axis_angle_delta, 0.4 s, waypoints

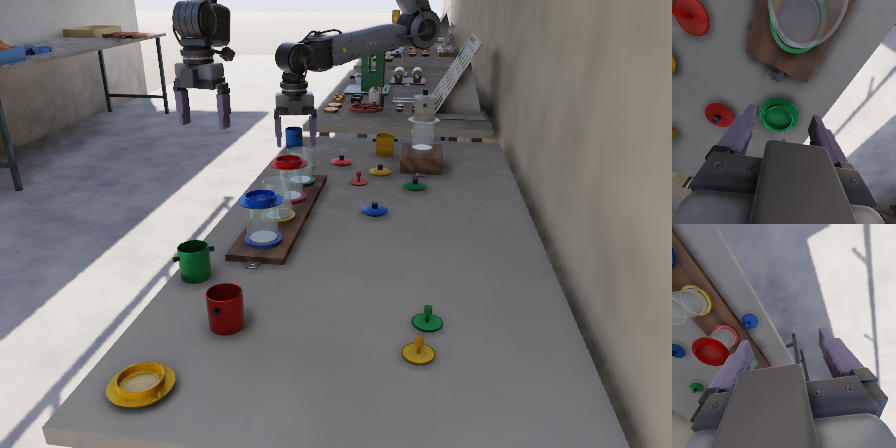R 463 6 186, 0 0 -100, 0 -100 0, 94. L 212 98 86, 0 0 -100, 49 -87 0, 76. Base. Camera 1436 741 469, -84 -36 -41, -40 92 0

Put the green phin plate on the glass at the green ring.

right position: 0.0 0.0 0.0
left position: -3.7 -1.6 -4.4; rotation: -0.99 0.04 -0.12 0.2
base: 0.0 0.0 0.0
